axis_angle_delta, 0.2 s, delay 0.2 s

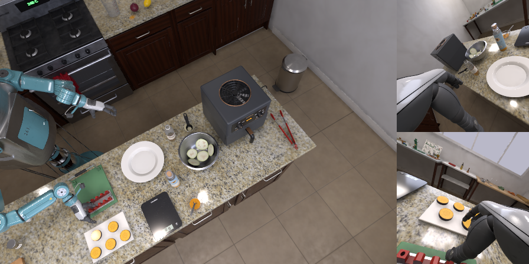R 437 -496 85, 30 -2 -95, 17 -98 8, 51, tips 15 1 124, 15 92 126, 7 43 74. L 561 -15 299, 0 0 -100, -100 0 0, 96, tips 15 12 123, 21 -106 124, 4 -106 125. Base. Camera 1086 -737 1418, -2 43 -90, 99 -12 -8

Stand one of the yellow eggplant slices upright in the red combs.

right position: -0.5 -3.5 -0.1; rotation: 0.04 -0.87 -0.48 16.9; gripper: 5.1; thumb: 0.0 0.0 0.0; index: 0.0 0.0 0.0; middle: 0.0 0.0 0.0
left position: 0.0 0.0 0.0
base: 0.0 0.0 0.0
